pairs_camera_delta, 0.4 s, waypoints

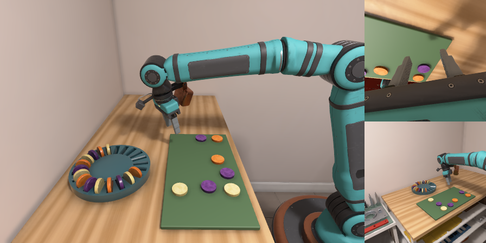R -36 20 775, 22 80 56, -51 -40 76, 58. Base. Camera 455, 1 -89 -45

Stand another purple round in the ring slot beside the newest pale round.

position x=+104 y=+13 z=+43 rotation rx=+14.6 ry=+7.3 rz=-21.7
